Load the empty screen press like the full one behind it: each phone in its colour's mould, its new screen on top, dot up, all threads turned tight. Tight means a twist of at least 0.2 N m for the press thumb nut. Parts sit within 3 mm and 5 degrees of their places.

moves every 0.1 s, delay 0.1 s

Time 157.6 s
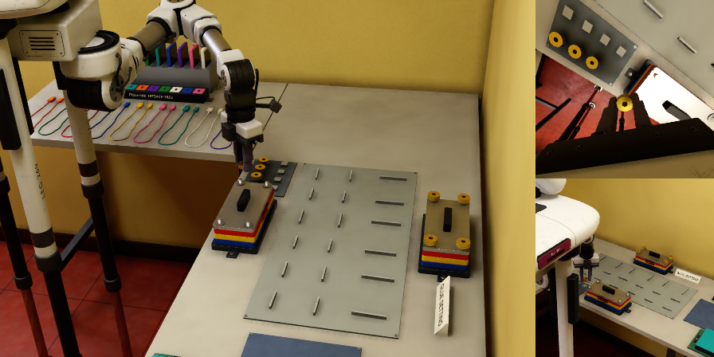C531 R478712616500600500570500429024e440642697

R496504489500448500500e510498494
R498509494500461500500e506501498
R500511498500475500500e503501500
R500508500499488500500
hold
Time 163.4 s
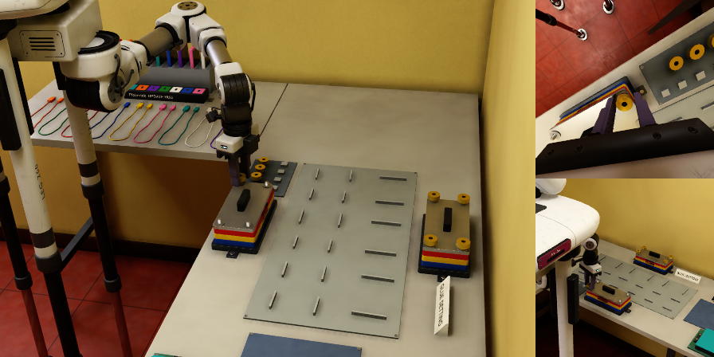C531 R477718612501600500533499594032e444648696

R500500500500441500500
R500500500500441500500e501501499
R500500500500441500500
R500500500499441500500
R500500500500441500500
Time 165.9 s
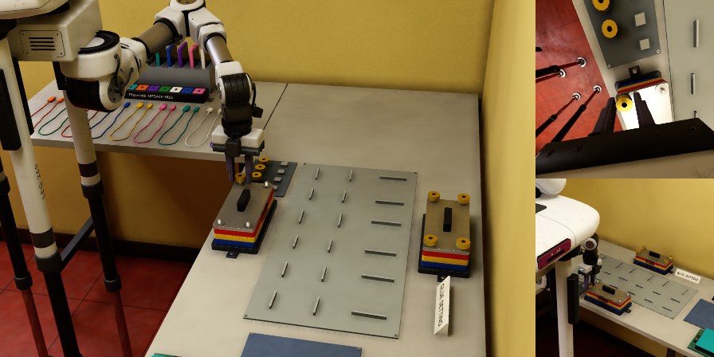C531 R477718612500600500596500472025e444644695

hold
R501500499500504500500
R501500499500524500500
R501500499500545500500
R501500500500557500500
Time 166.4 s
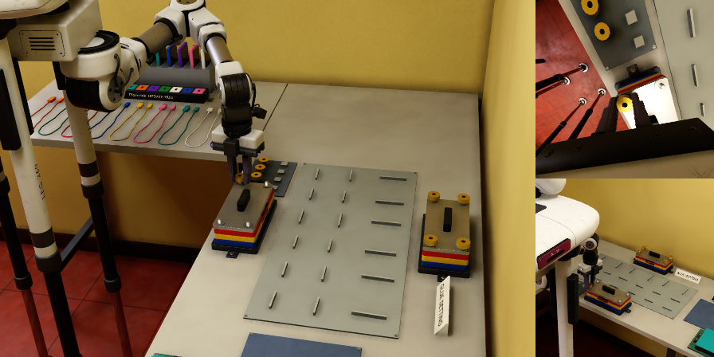C531 R477718612500600500582500443024e444644695

R501500500500560500500
R500500500500560500500
R500500499500560500500
R500500500500560500500e500507501
R500500500500559500500
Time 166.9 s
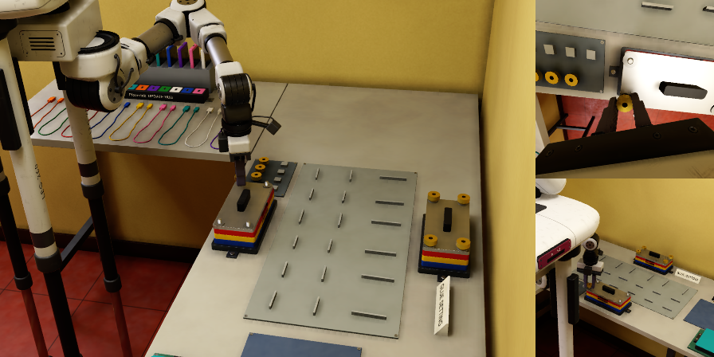C531 R477719612500600501490501401024e444645695

R500500500500559500500
R500500500500559500500
R501500500500560500500
R501500500500560500500
R501500500500559500500
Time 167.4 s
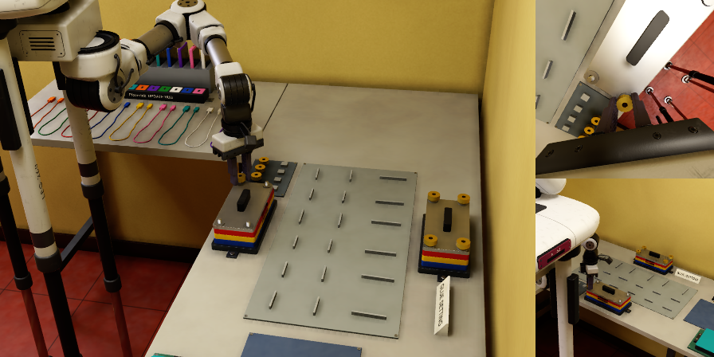C531 R477719612500600500408500460024e444646695

R501500500500559500500e500503500
R501500500500559500500
R501500500500559500500
R501500500500559500500
R501500500500560500500
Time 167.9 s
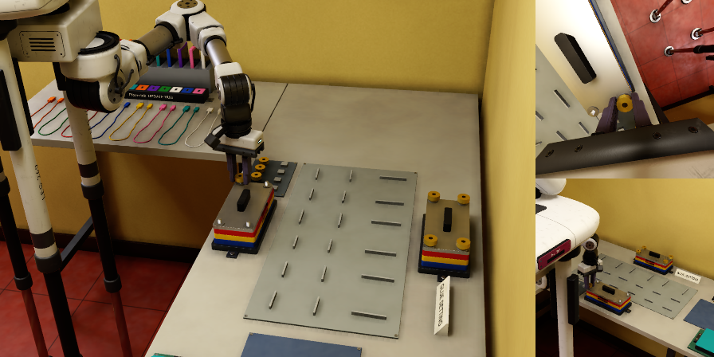C531 R477719612500600500420500560024e444647696

R501500500500560500500
R501500500500559500500e500504501
R501500500500559500500
R501500500500559500500
R501500500500559500500
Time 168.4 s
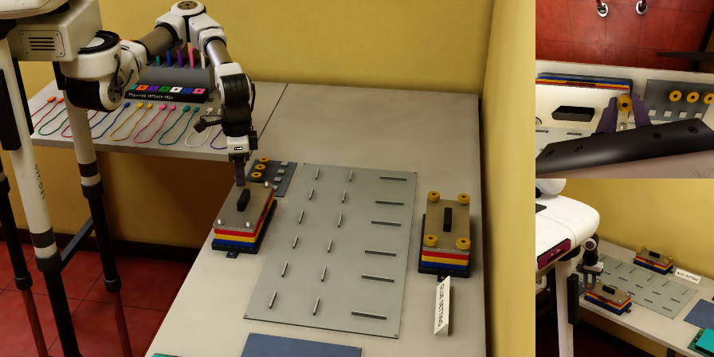C531 R477719612500600500514500599024e444648696

R501500500500559500500
R501500500500560500500
R501500500500556500510
R501500500500536499508
hold
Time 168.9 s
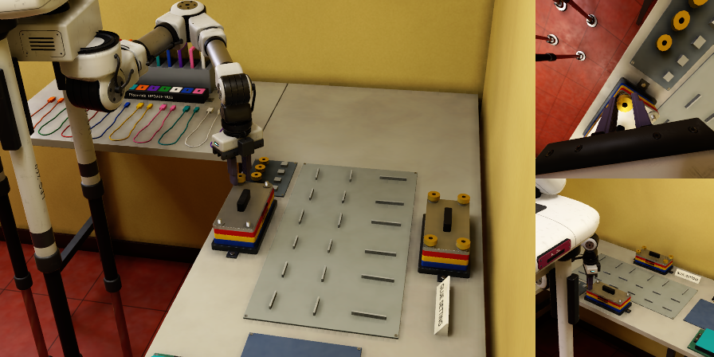C531 R477719612500600500588500547024e444648696

R501500499500502500500
hold
R500500500
hold
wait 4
R500500500500477500500e500503500
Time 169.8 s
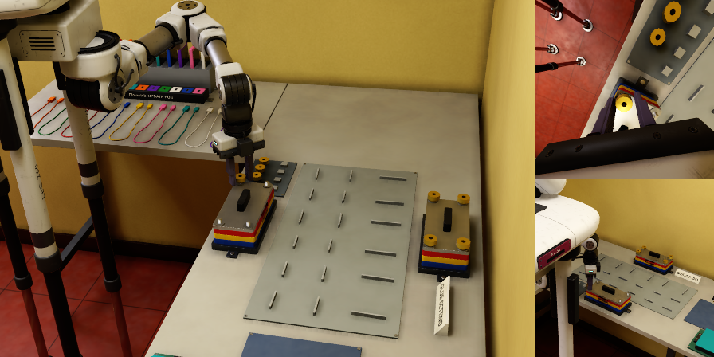C531 R477719612500600500589500546032e444648696

R500500500500453500500
R500500500500442500500
R500500500500441500500
R500500500500441500500e501501499
R500500500500441500500
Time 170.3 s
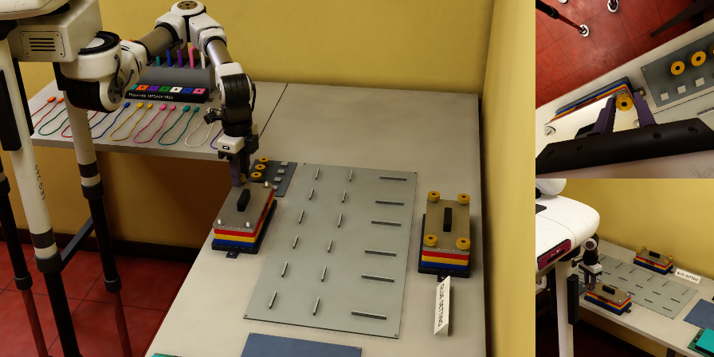C531 R477719612500600500525500597032e444648696

R500500500500441500500
R500500500500441500500
R500500500500441500500
R500500500500441500500
R500500500500441500500e501502499
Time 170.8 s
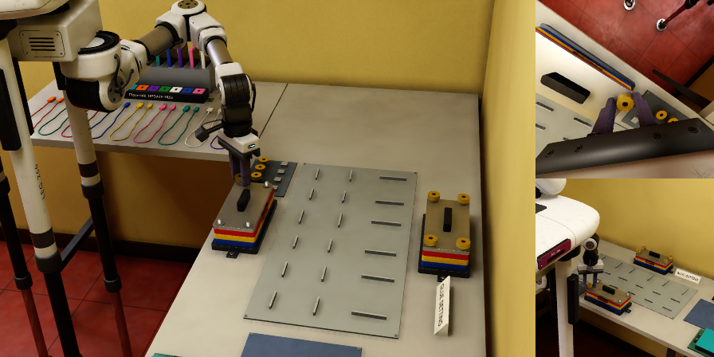C531 R477719612500600501428500569032e444646695

R500500500500441500500
R500500500500441500500
R500500500500441500500
R500500500500441500500
R500500500500440499500
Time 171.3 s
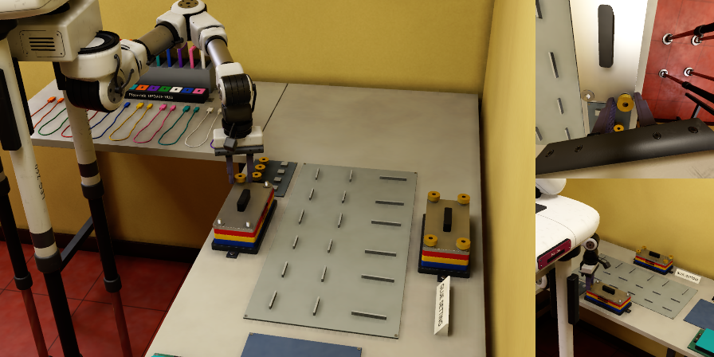C531 R477719612500600501404500471032e445646695

R500500500500440499500e499502501
R500500500500441500500
R500500500500441500500
R500500500500441500500
R500500500500441500500
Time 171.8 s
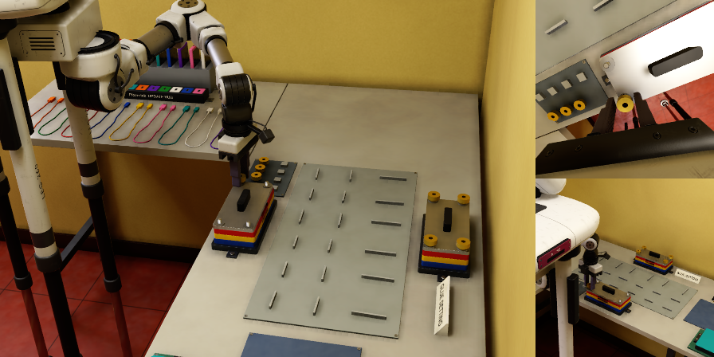C531 R477719612500600501479500402032e444646695

R500500500500441500500
R500500500500441500500
R500500500500441500500e500499499
R500500500500441500500
R500500500500445500468
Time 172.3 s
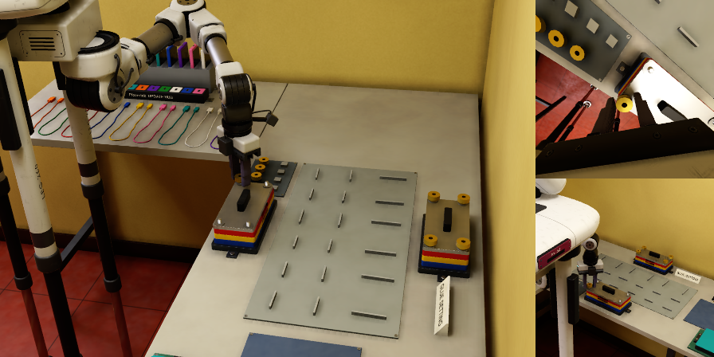C531 R477719612500600500574500433032e444644695

R500500500500465500500
R500500500500486500500
hold
hold
hold
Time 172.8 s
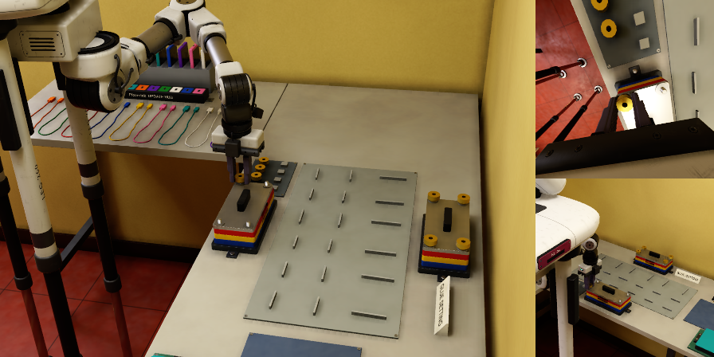C531 R477719612500600500595500470024e444644695

R501500500500504500500
R501500500500524500500
R501500499500545500500e501504501
R501500499500557500500
R501500500500560500500
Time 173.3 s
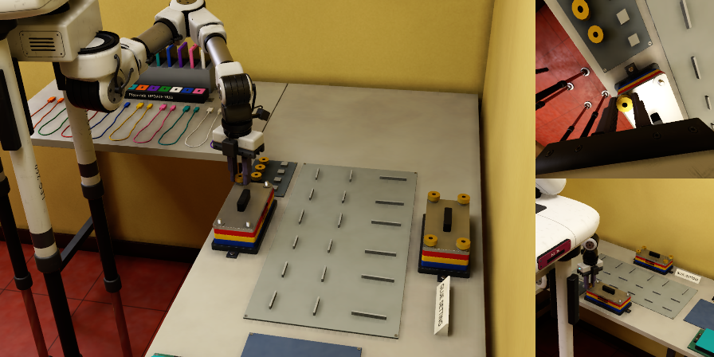C531 R477719612500600500575500434024e444645695

R501500500500560500500
R501500500500559500500
R501500500500559500500
R501500500500560500500e500504501
R501500500500560500500
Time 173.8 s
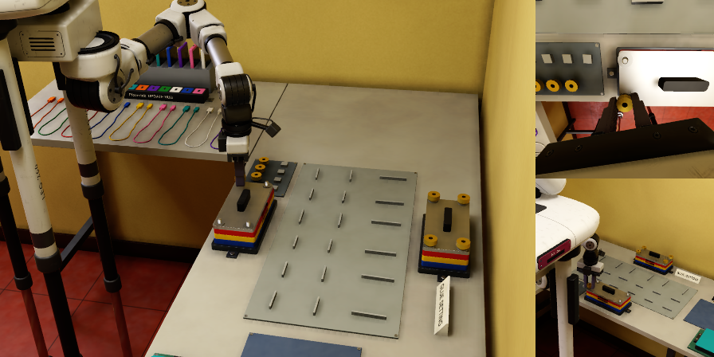C531 R477719612500600501479501402024e444645695

R501500500500559500500
R501500500500559500500
R501500500500559500500
R501500500500560500500
R501500500500560500500
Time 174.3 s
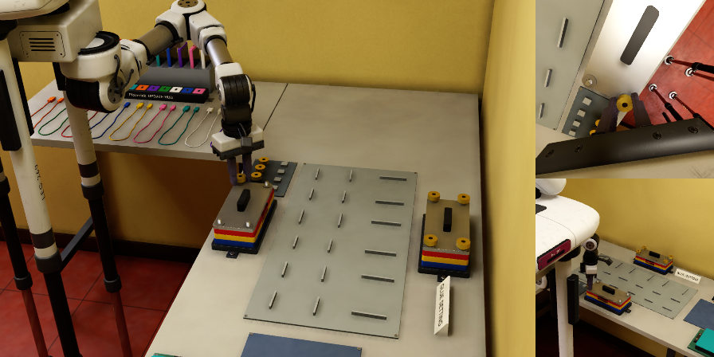C531 R477719612500600501405500470024e444646695

R501500500500560500500e499505502
R501500500500559500500
R501500500500559500500
R501500500500559500500
R501500500500560500500
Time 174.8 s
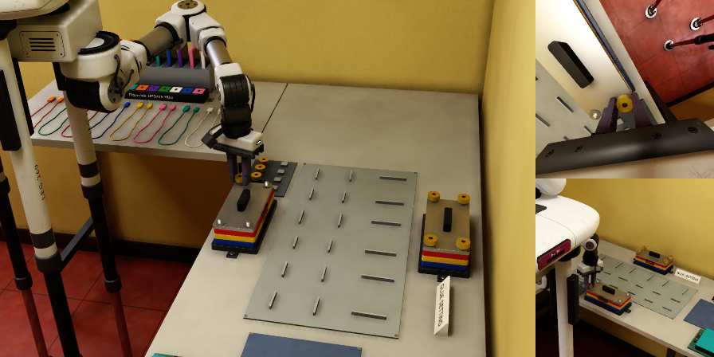C531 R477719612500600500427500569024e444647696

R501500500500560500500
R501500500500559500500
R501500500500559500500e501503499
R501500500500560500500
R501500500500560500500
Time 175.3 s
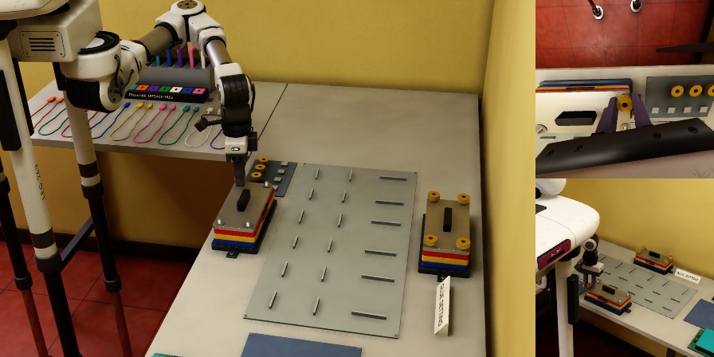C531 R477719612500600500524500597024e444648696

R501500500500559500500
R501500500500555500510
R501500500500536500508
R501500500500515500500
hold
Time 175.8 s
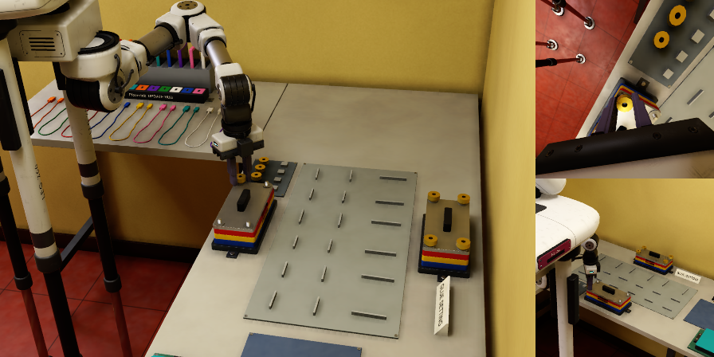C531 R477719612500600500589500546034e444648696

hold
hold
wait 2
R500500500500476500500e500501500
R500500500500453500500
R500500500500442500500
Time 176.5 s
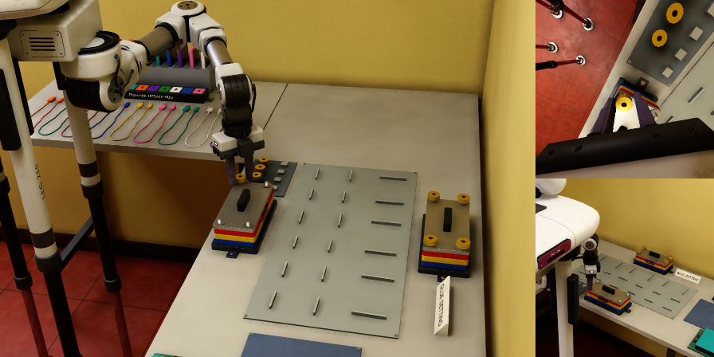C531 R477719612500600500577500564032e444648696

R500500500500441500500e500501500
R500500499500441500500
R500500499500441500500
R500500500500441500500
R500500500500441500500e500502501
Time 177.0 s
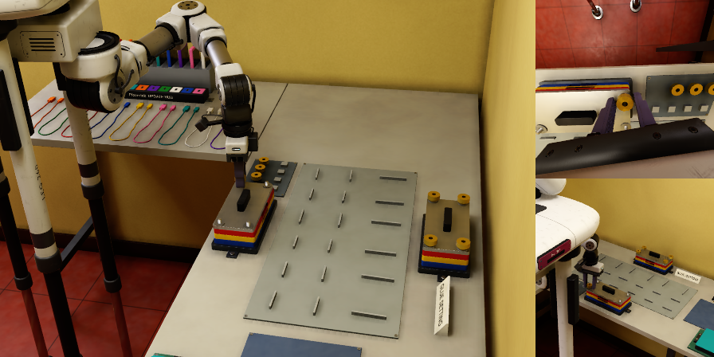C531 R477719612500600500483500599032e444647696

R500500500500441500500
R500500500500441500500
R500500501500441500500
R500500500500441500500
R500500500500441500500
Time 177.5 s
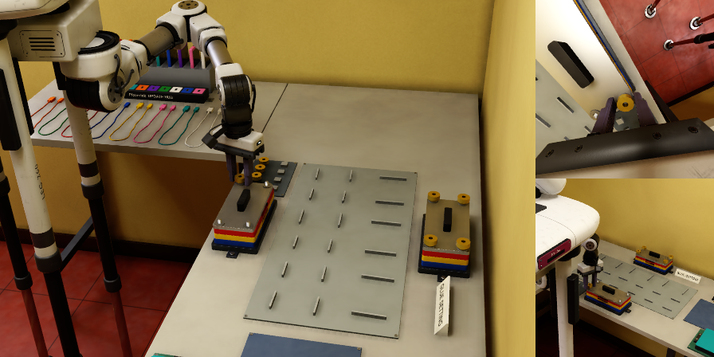C531 R477719612500600501406500534032e444647695

R500500500500441500500
R500500500500441500500e500501500
R500500500500441500500
R500500500500441500500
R500500500500441500500
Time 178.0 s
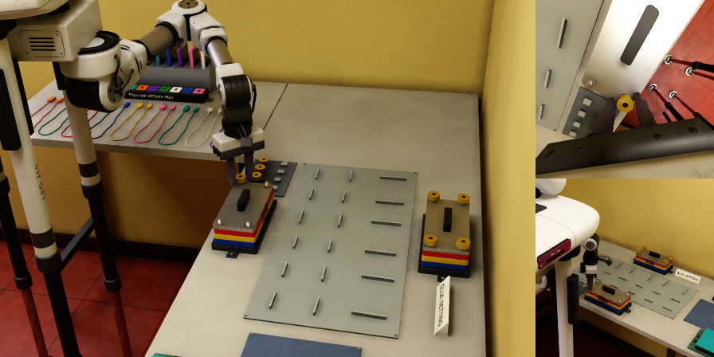C531 R477719612500600501424500435032e445646695

R500500500500441499500
R500500500500441499500e499500500
R500499500500441500500
R500499500500441500500
R500500500500441500500
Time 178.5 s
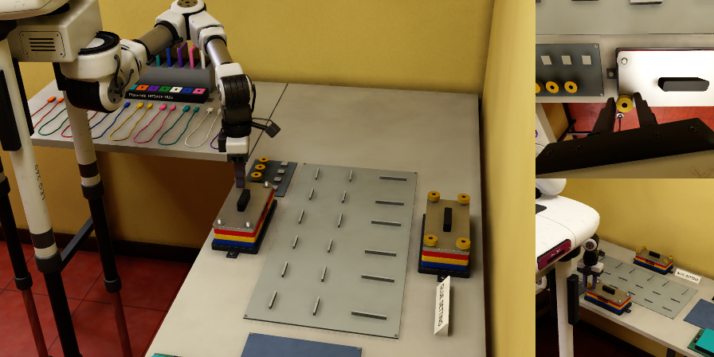C531 R477719612500600500520500402032e444645695

R500501500500441500500e500499500
R500500500500441500500
R500500500500444500468
R500500500500464500500
R500500500500486500500
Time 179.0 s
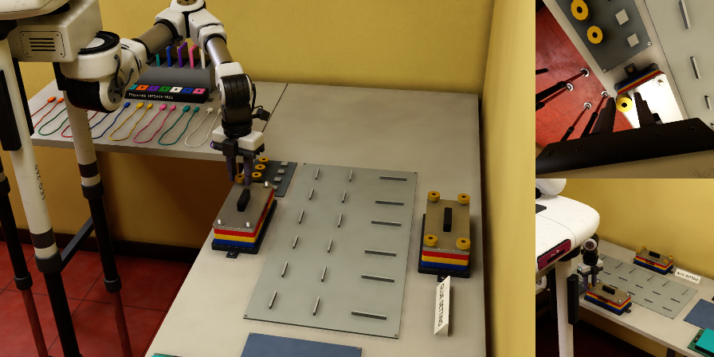C531 R477719612500600500594500465032e444644695

hold
hold
hold
R501500499500504500500
R501500499500523500500e501505501
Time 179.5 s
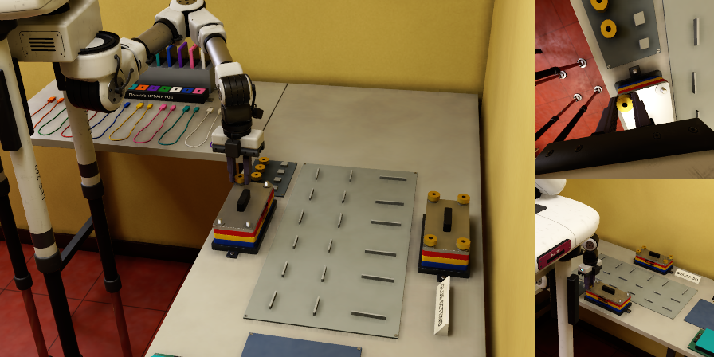C531 R477719612500600500595500469024e444644695

R501500499500545500500
R501500499500557500500
R501500500500560500500
R500500500500560500500
R500500500500560500500
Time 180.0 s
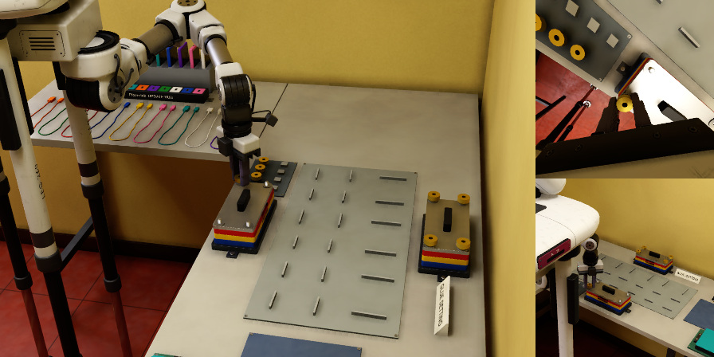C531 R477719612500600500541500409024e444645695

R500500500500560500500e500504500
R500500500500559500500
R500500500500559500500
R500500500500559500500
R501500500500559500500
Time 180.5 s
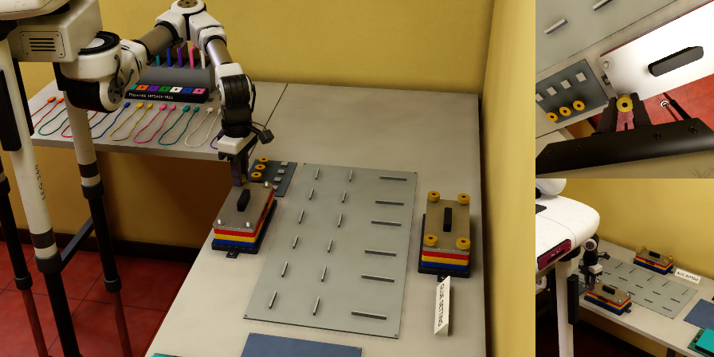C531 R477719612500600500440500420024e444646695

R501500500500559500500
R501500500500559500500
R501500500500559500500e500504501
R501500500500559500500
R501500500500559500500
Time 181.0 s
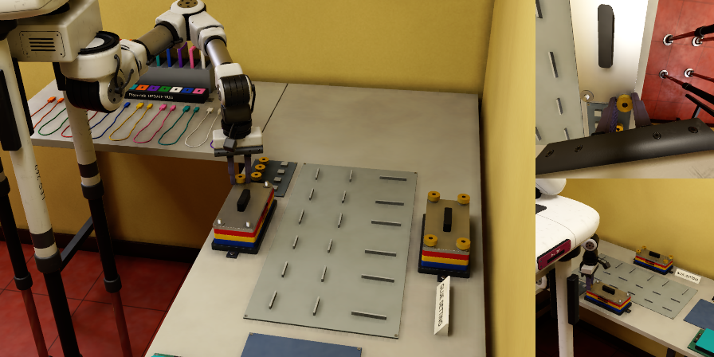C531 R477719612500600500401500512024e444647696

R501500500500560500500
R501500500500560500500
R501500500500559500500
R501500500500559500500e501503499
R501500500500559500500
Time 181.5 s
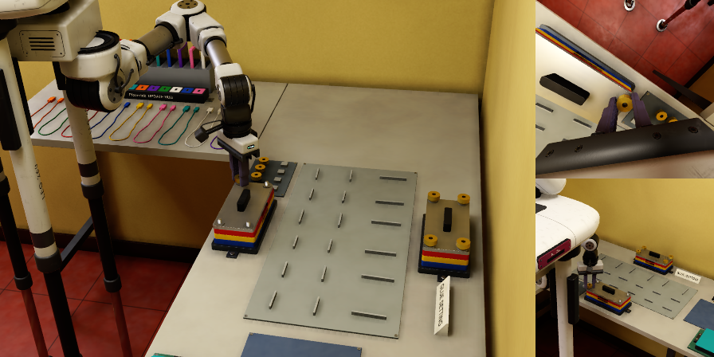C531 R477719612500600500462500593024e444647696

R501500500500559500500
R501500500500559500500
R501500500500559500500
R501500500500559500500
R501500500500555500510
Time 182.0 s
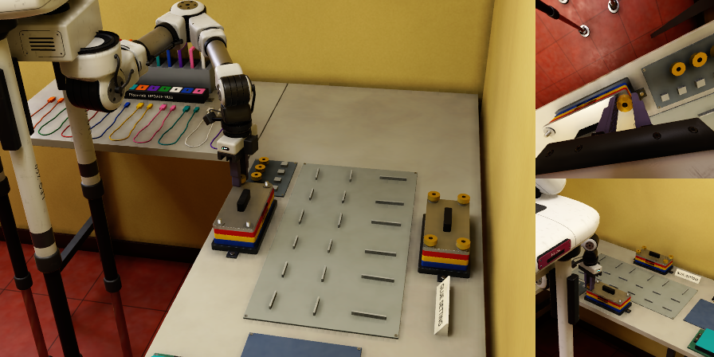C531 R477719612500600500562500578024e444648696

R501500499500536500508
hold
hold
hold
R500500500500500500500
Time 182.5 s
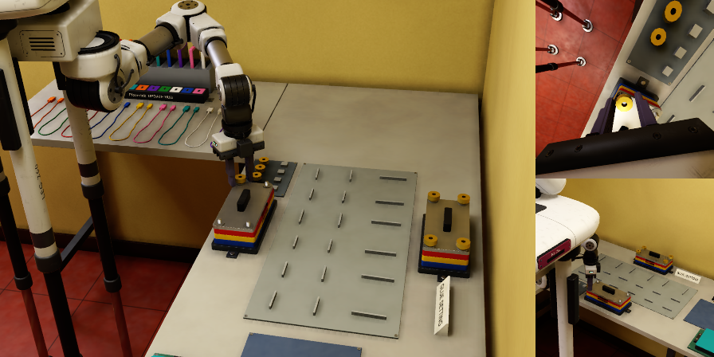C531 R477719612500600500589500546032e444647696

hold
hold
R500500500500475500500e500503500
R500500500500451500500
R500500500500440500500
R500500501500440500500
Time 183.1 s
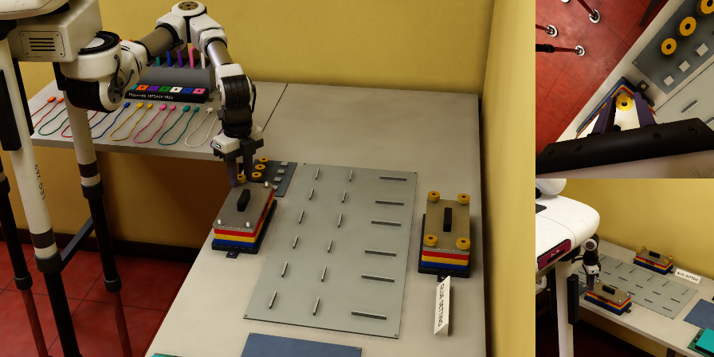C531 R477719612500600500561500579032e444648696

R500500500500439500500e500500500
R500500500500439500500
R500500500500439500500
R500500500500439500500e501501499
R500500500500439500500
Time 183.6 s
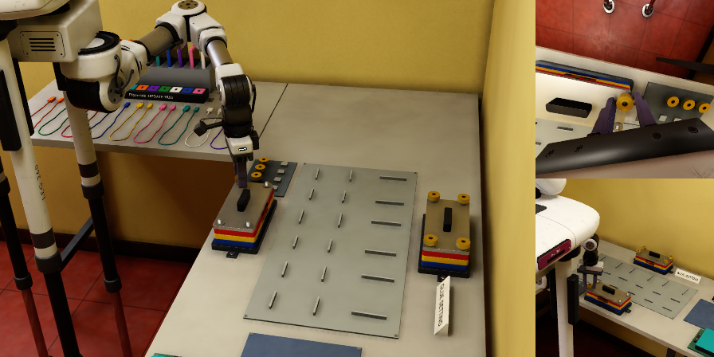C531 R477719612500600501458500591032e444647696

R500500500500439500500
R500500500500439500500
R500500500500439500500
R500500500500439500500e500501500
R500500500500439500500
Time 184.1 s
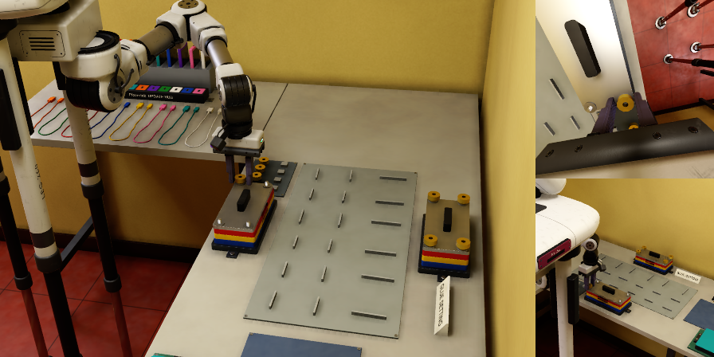C531 R477719612500600501400500505032e444647695

R500500500500439500500
R500500500500439500500
R500500500500439500500e500500499
R500500500500443500468
R500500500500463500500
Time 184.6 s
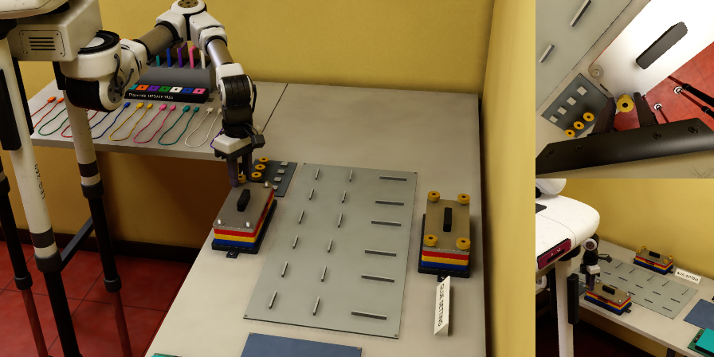C531 R477719612499600500449500414032e444647695

hold
hold
hold
hold
R500500500500504500500
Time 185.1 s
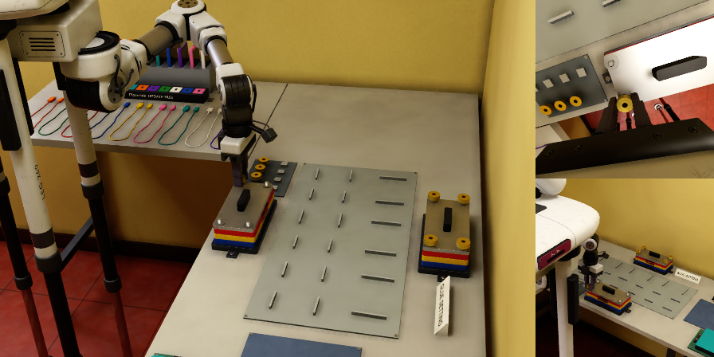C531 R477719612500600500469500405024e444646696

R500500500500522500500
R500500500500542500500
R500500500500553500500
R500500500500555500500
R500500500500555499500e500505500
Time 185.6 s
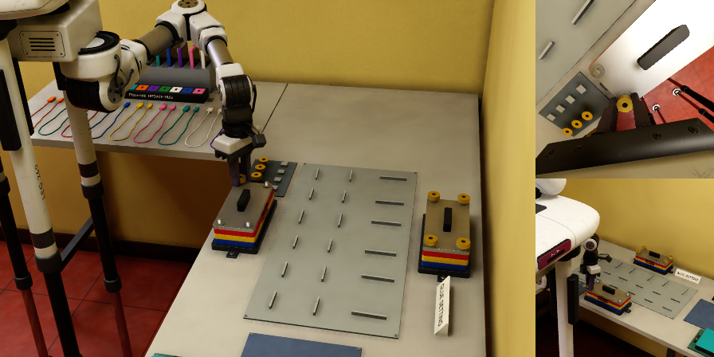C531 R477719612499600500421500438024e445646695

R500500501500555499500
R501500501500556500500
R501500501500556500500
R501500501500555500500
R501500501500555500500
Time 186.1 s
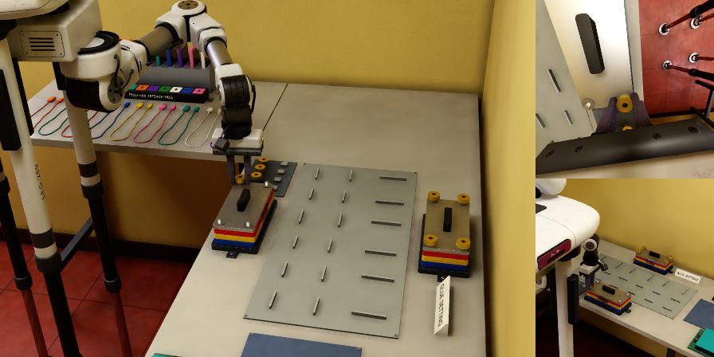C531 R477719612500600500405500532024e444647696

R501500501500556500500
R501500501500556500500
R502500500500555500500
R502500500500555500500e500502501
R502500500500556500500
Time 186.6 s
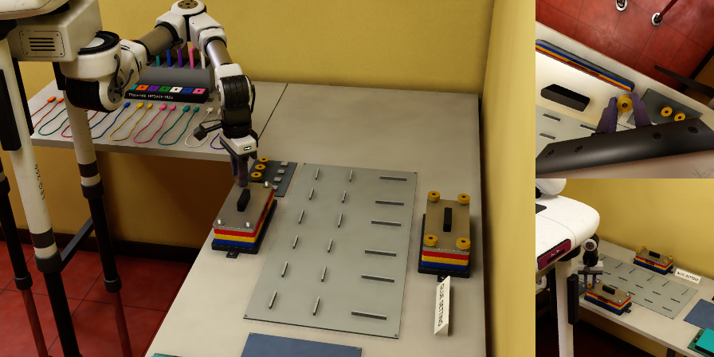C531 R477719612500600500475500597024e444647696

R502500500500556500500
R502500500500556499500
R502500500500552499500
R502500500500534500500
R500500500500514500500
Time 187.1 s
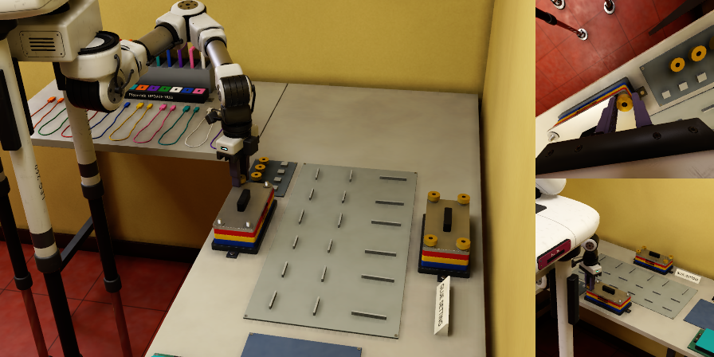C531 R477719612500600500563500577026e444648696

hold
hold
R500500501500500500510
hold
hold
hold
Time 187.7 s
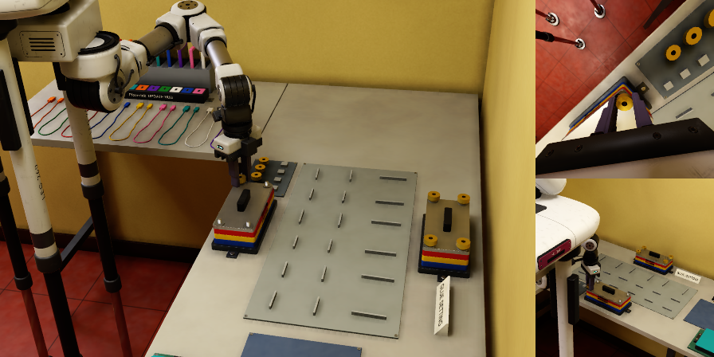C531 R477719612500600500568500574036e444648696

hold
hold
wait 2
R500495499
R500488500500498500500
R500481502500483500500
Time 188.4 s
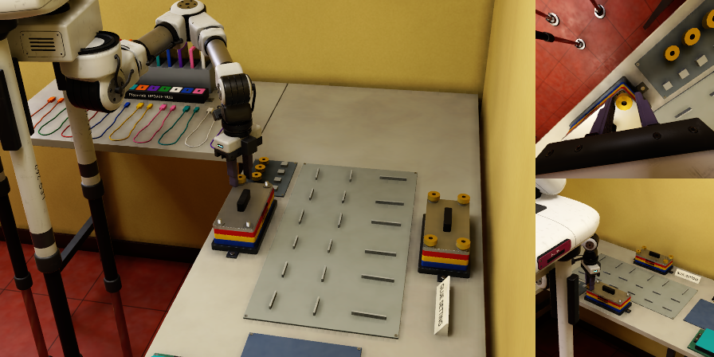C531 R477717612500600500567500574036e444646696

R501478506500466500500e492489502
R504483516500456500500e484490506
R507491526500452500500e476493510
R508497532500450500500
R508500534500450500500
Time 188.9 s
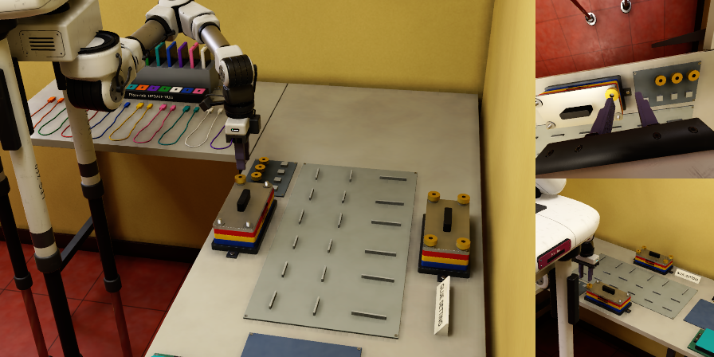C531 R480710622501600500498500600036e434642700

R508502533500451500500
R508504531500451500500
R507508527500451500500
R506513522500450500500
R504519516500450500500
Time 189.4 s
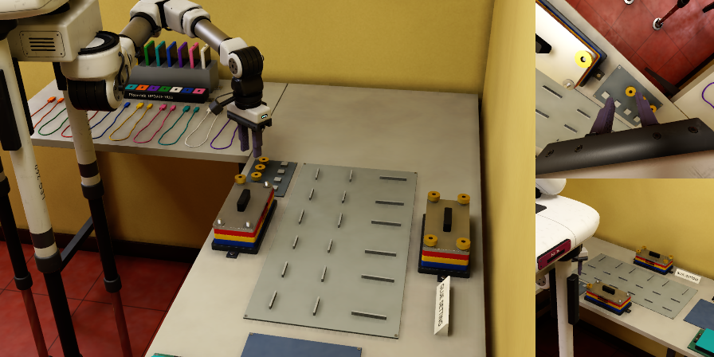C531 R483713637500600500421500561036e424640703

R503524512500451500500
R502527507500453500500
R501528502500457500500
R500523500500470500500
R500515500500484500500e501512502
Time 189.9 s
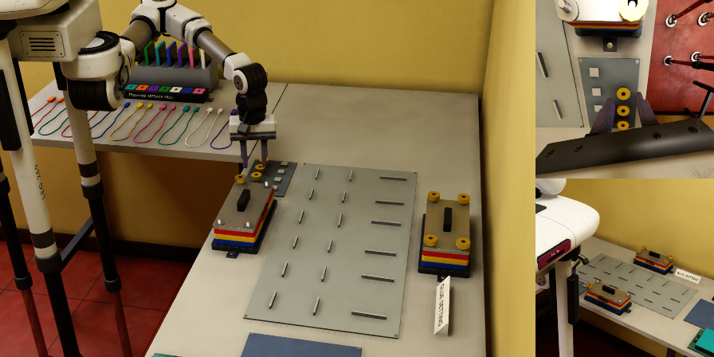C531 R484727640500600500401500490036e424645704

R500507500500494500500e501508501
hold
R500500500
hold
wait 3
R501503500500499500500
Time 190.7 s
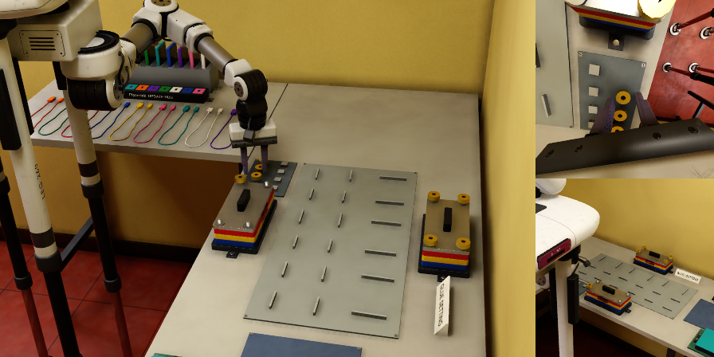C531 R484728640500600500401500484036e425647704

R502506501500498500500
R502510500
R501512500
R500510500
R500506500
